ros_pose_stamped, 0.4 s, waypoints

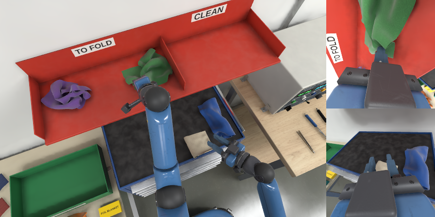R 550 -124 158, 86 40 -31, 42 -91 0, 34. L 816 105 349, 73 10 -68, -67 -9 -73, 0. Base. Camera 390 156 991, 42 -14 -90, -37 -93 -2
right_pose: {position: {x: 0.5500, y: -0.1238, z: 0.1579}, orientation: {x: -0.790, y: -0.176, z: -0.574, w: 0.128}}
right_gripper: {position: 0.0337}
left_pose: {position: {x: 0.8163, y: 0.1053, z: 0.3485}, orientation: {x: -0.691, y: 0.602, z: -0.264, w: 0.302}}
left_gripper: {position: 0.0000}
base: {forward: 0.0000, left: 0.0000, turn_left: 0.000}

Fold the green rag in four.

right_pose: {position: {x: 0.5500, y: -0.1238, z: 0.1576}, orientation: {x: -0.790, y: -0.176, z: -0.574, w: 0.128}}
left_pose: {position: {x: 0.8157, y: 0.1051, z: 0.3428}, orientation: {x: -0.691, y: 0.602, z: -0.264, w: 0.302}}
left_gripper: {position: 0.0021}
base: {forward: 0.0001, left: 0.0000, turn_left: 0.000}
